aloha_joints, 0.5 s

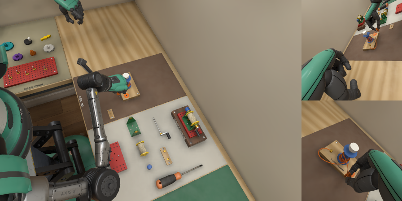R joints 51 13 -61 112 18 -95 59, 441 81 69, -3 9 -100, 98 19 -1, 0, tips 15 39 124, 16 59 125, 7 45 63, -10 43 56, -22 41 51. L joints 114 107 -103 102 133 -68 -66, 395 432 171, 15 -22 -97, -57 78 -26, 14, tips 18 -27 106, 17 -67 107, 6 -44 74, -10 -40 66, -22 -40 59. Torso joints 238. Base. Camera 331 -373 785, 27 42 -87, 89 -45 6
[1.986, 1.864, -1.792, 1.780, 2.313, -1.194, -1.146, 0.14, 0.018, -0.027, 0.106, 0.017, -0.067, 0.107, 0.006, -0.044, 0.074, -0.010, -0.040, 0.066, -0.022, -0.040, 0.059, 0.884, 0.221, -1.059, 1.958, 0.314, -1.654, 1.032, 0.00, 0.015, 0.039, 0.124, 0.016, 0.059, 0.125, 0.007, 0.045, 0.063, -0.010, 0.043, 0.056, -0.022, 0.041, 0.051, 0.238, 0.000, 0.000, 0.000]

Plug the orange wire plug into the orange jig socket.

[1.987, 1.864, -1.790, 1.781, 2.312, -1.195, -1.144, 0.14, 0.017, -0.027, 0.107, 0.017, -0.067, 0.107, 0.006, -0.044, 0.074, -0.010, -0.040, 0.066, -0.021, -0.040, 0.059, 0.695, 0.293, -0.894, 2.019, 0.262, -1.455, 1.216, 0.00, 0.018, 0.065, 0.113, 0.021, 0.032, 0.112, 0.007, 0.045, 0.063, -0.010, 0.043, 0.055, -0.021, 0.041, 0.051, 0.238, 0.000, 0.000, 0.000]
